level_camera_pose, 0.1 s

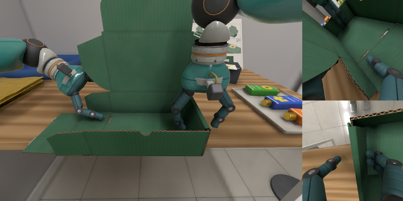R 115 207 252, 6 100 -1, -99 7 9, 60, tips 0 -37 144, 12 39 146, -12 42 147. L -124 200 330, 81 56 -18, -53 57 -63, 68, tips 0 42 144, 12 -42 145, -12 -43 145. Base. Head 0 30. Camera 241, 0 50 87, 100 0 0
R529552313506600499401507509060t500500500i500500500m500500500 L469550332581556482447557437068t500500500i500500500m500500500 B500500500 E500500

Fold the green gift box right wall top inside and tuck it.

R529554314500600500400500503060t500499500i500499500m500498500 L469552332581556482447557438082t500514500i500501500
